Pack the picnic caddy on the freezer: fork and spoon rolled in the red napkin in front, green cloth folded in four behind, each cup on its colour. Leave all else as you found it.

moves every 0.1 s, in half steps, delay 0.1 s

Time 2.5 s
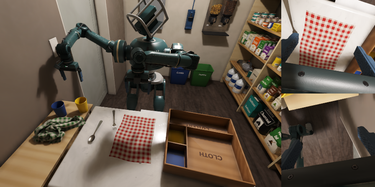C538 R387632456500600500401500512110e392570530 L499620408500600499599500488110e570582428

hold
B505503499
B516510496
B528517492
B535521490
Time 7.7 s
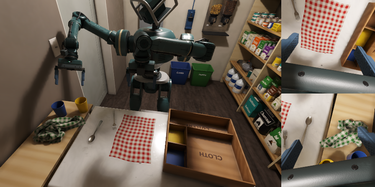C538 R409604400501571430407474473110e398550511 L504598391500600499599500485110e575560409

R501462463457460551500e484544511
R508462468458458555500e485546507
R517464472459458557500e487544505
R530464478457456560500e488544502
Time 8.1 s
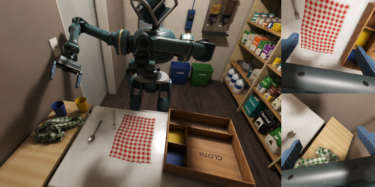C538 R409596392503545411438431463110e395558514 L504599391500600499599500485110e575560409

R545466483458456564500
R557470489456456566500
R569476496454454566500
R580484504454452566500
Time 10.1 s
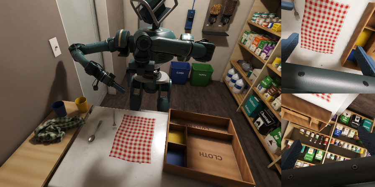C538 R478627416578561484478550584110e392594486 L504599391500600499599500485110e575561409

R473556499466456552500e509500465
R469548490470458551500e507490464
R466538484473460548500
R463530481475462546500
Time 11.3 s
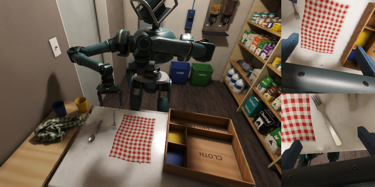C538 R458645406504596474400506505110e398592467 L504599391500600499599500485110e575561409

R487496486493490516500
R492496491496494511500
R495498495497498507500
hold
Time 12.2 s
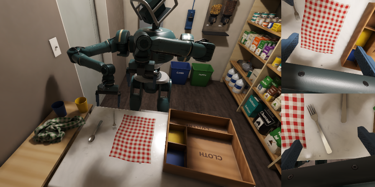C538 R455645403495595470400495498110e398592466 L504599391500600499599500487110e575561409

R517548494522490500460 L554524487500452500500
R515548495520490498460 L554524487500452500500
R513548495520490498460 L551522488500454500500
R513546495520490498460 L551522488502454500500
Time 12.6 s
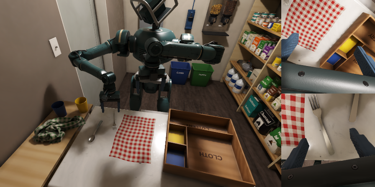C538 R459655402499599485401497490077e402595460 L516604388500600499597500523110e586563408

R515546493520490498468 L553524487502454500500
R515544495518492498500 L549522490500456500500e544500507
R510526498510494500500 L529512494500472500500e526498505
hold
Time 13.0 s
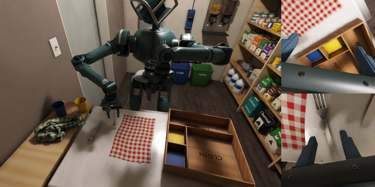C538 R462665400500600500402500482041e409600452 L527609386500600500584500555110e597564409

R498500500500500500500
hold
hold
R500504500
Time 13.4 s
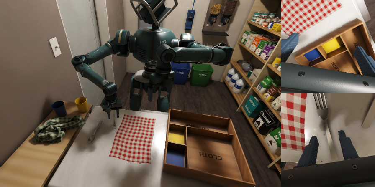C538 R462665400500600500402500482041e409600452 L527609386500600500584500555110e597565409

R500510500 L500500500
R500512502
R498512502
R498512500
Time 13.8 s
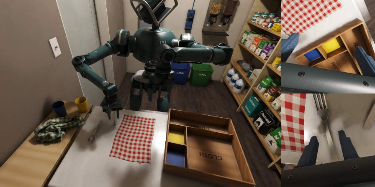C538 R462667401500600500402500482041e409601452 L527609386500600500584500554110e597565409

R500510500
R500510500
R500512500
R500512500
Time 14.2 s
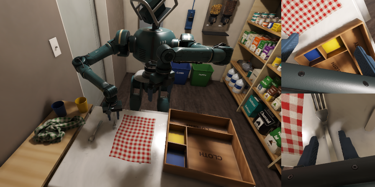C538 R461670401500600500402500482041e409602453 L527609386500600500584500554110e597565409

R500510500
R500510500
R500512500
R500500500
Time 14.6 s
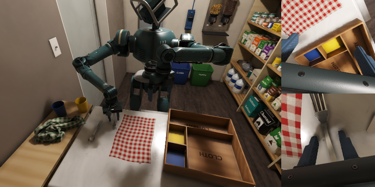C538 R461672401500600500402500482040e409603453 L527609386500600500584500554110e597565409

hold
hold
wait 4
R500498500500500500460
hold
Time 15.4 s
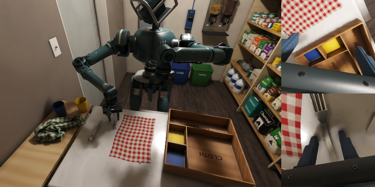C538 R461672401500600500402500482041e409603453 L527609386500600500584500554110e597565409

hold
hold
hold
hold
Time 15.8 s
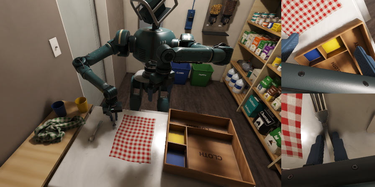C538 R461672401500600500402500482011e409603453 L527609386500600500584500554110e597565409

hold
hold
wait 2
R500482500500520500500 L524510495500480500500
R502464500500542500500 L545520491500460500500
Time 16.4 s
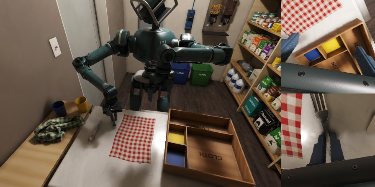C538 R461670401500600500401500488010e409602453 L529610385500600500580500559110e599565410

R506460499500548500500 L553524487500452500500
R511466496500548502500 L553524487500452500500
R521474492500548502500 L553524489500454500500
R534482489500548500500 L553524489500454500500
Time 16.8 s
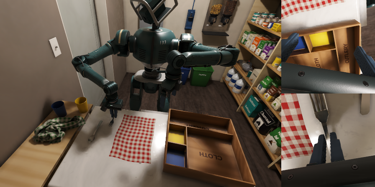C538 R463663400500600500402500521010e409601452 L539614383500600500557500582110e607567411

R542488487500548500500 L553524487502454500500
R546494487500548500500 L551522488502454500500
R550496484498548500500 L551522488500454498500
R550496486498548500500 L551522490500454498500
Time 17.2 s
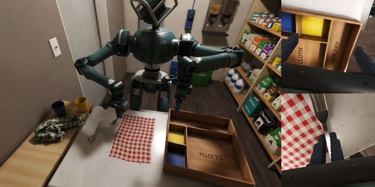C538 R473661397500600500417500555010e415602446 L550619380500600500525500597110e616570415

R550494486500548500500 L551524490500454500500e535504520
R550494484500548500500 L549522490500456500500
R550496484498548500500 L531512494500472500500
R550496484498548500500
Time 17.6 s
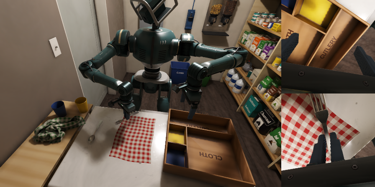C538 R486659393500600500446500584010e425604438 L562624378500600500490500600110e624572420

R548494484500548500500
R548496486500550500500
R544502487498550500500
R536510489498548500500
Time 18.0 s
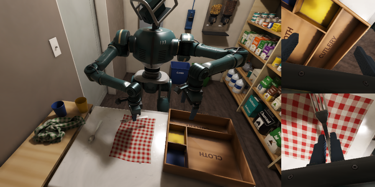C538 R495659391500600500477500597010e432605434 L561624378500600500490500600110e624572420

R525520493500544500500
R516530497500538500500
R508534498500530500500
R502534500500520500500
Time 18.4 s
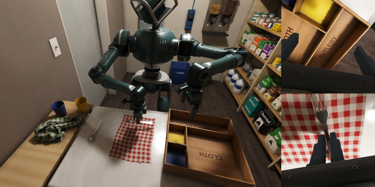C538 R500665389500600500511500599010e439609433 L561624378500600500490500600110e624572419

R500532500500512500500
R500528500500506500512
R500516500
hold
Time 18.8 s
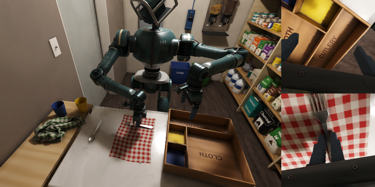C538 R500671389500600501517499599015e440612433 L561624378500600500490500600110e624572419

hold
hold
hold
R485474497500490500500
R470450494500478500500
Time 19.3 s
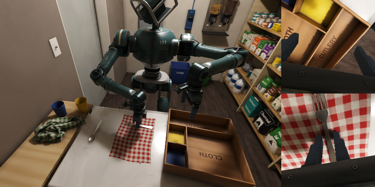C538 R500670389500600501515499599022e440612433 L561624378500600500490500600110e624572419

R456448493500470500500
R447460490502464500518
R438472488502458500500
R433484489500454500500
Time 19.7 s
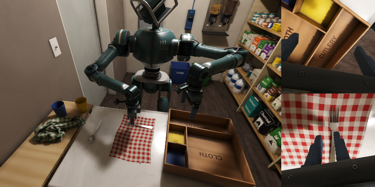C538 R487659387500600501486499599032e430605435 L561624378500600500490500600110e624572419

R428490488500452500500
R428494488502452500500
R428496486502452500500
R428498486500452500500
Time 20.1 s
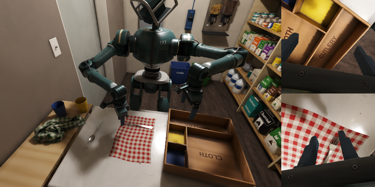C538 R471657384500600501451499587040e422601440 L561624378500600500490500600110e624572419

R428500488500452498500
R428500488500452498500
R428500486500452500500
R430504488500452500500
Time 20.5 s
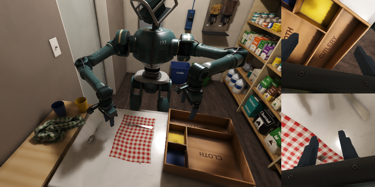C538 R457657381501600500426500568040e417599444 L561624378500600500490500600110e624572419

R434512489500452500500
R439520490500452500500
R445534491500452500500
R453542491500454500500
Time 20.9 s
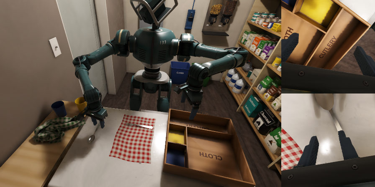C538 R443661379500600500407500537040e413599447 L561624378500600500490500600110e624572420

R473528495500472500500
hold
R500500500 L500500500
R500500500500500500500
hold
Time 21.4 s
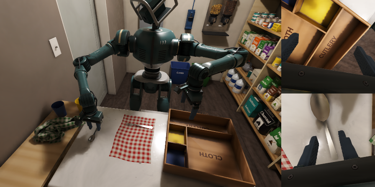C538 R438666378500600500402500520040e413600448 L561624378500600500490500600110e624572419

hold
R502512500
R502524502
R500528502
R500524502
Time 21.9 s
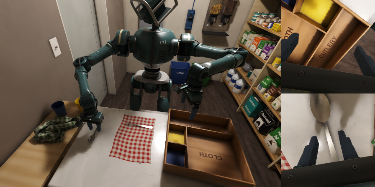C538 R438668378500600500402500520040e413601448 L561624378500600500490500600110e624572419

R500514500
hold
hold
R500500500500500500460
hold
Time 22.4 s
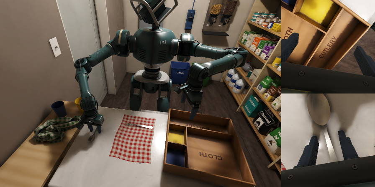C538 R438672378500600500402500520040e414603448 L561624378500600500490500600110e624572419

hold
hold
hold
hold
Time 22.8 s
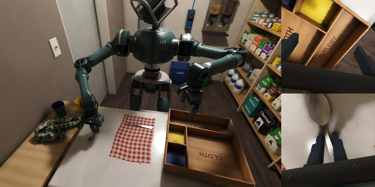C538 R438672378500600500402500520011e414603448 L561624378500600500490500600110e624572419

hold
hold
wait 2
R508474500500520500500
R516452501500540500500
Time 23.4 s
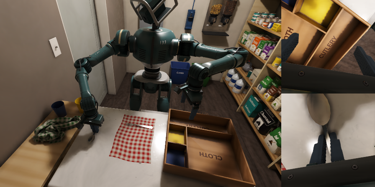C538 R438671378500600500402500522010e414603448 L561624378500600500490500600110e624572419

R533452502500548502500
R550466504500548502500
R568478503500548500500
R578488505500548500500
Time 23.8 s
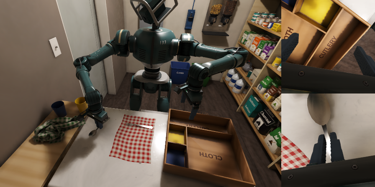C538 R449661379500600500419500559010e415600445 L561624378500600500490500600110e624572419

R583492506500548500500
R587494505498548500500
R587494507500550500500
R587494507500548500500
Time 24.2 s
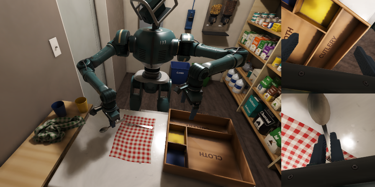C538 R468660380500600500447500585010e423602439 L561624378500600500490500600110e624572419

R587494505500548500500
R587496505500550500500
R583500506498548500500
R575506505498548500500
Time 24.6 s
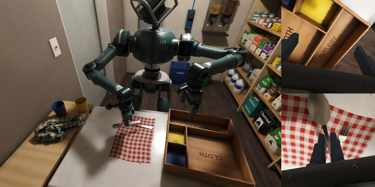C538 R485659381500600500476500597010e431603435 L561624378500600500490500600110e624572419

R560518504500546500500
R547528503500540500500
R529534502500530500500
R515534501500520500500
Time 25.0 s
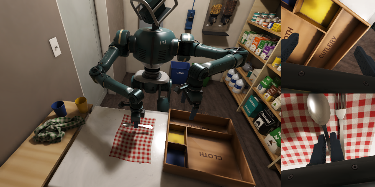C538 R498664382500600500509500600010e440607431 L561624378500600500490500600110e624572419

R506534501500512500500
R502528500500506500512
R500516500
hold
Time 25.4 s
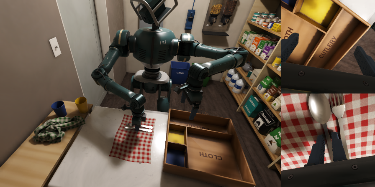C538 R499671382500600501517499599022e443610432 L561624378500600500490500600110e624572419

hold
R500500500
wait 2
R493476514500492500514 L466514523500500500460
R482454532500484500500 L432530548500500500460
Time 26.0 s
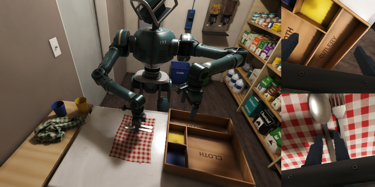C538 R499669383500600500514500599028e441610432 L559626380499600500490500600107e623572419

R470454551500480500500 L418534559500500500460
R464468566500480500500 L418534559500500500460
R460484575500482500500 L424538556500500500460
R455498581502484500500 L425542554500500500460
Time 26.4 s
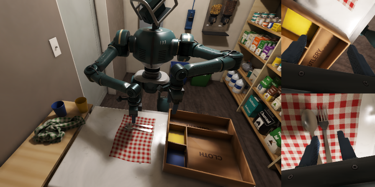C538 R492661395500600499501501600036e432607435 L543633391500600500490500600076e616574414

R455512581502486500500 L431550551500500502464e444516477
R459522571502488500500 L439558543e447522480
R476516544 L450570537e450530484
R493506514 L463582528
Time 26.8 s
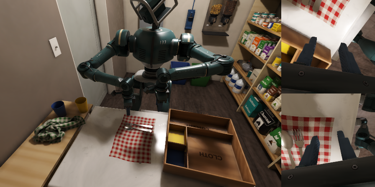C538 R483664412500600500491500600036e417608447 L527647402500600500490500599035e601579408

L477590519
L486588511
R500500500500498500500 L493556506
L498518500500502500500
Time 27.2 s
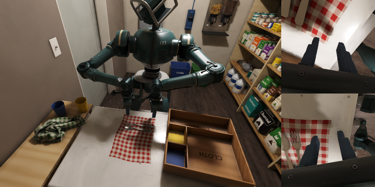C538 R483664412500600500491500600036e417608447 L524664405500600500490500599035e596588407

hold
hold
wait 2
R500508500 L500506500
R500520498 L502520498
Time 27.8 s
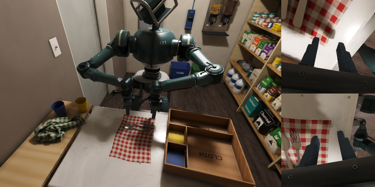C538 R483664412500600500490500600036e417608447 L523664405500600500491500600035e596589407

R497528496 L501530496
R495530497 L501532496
R498524498 L502524498
R500516500 L500514498
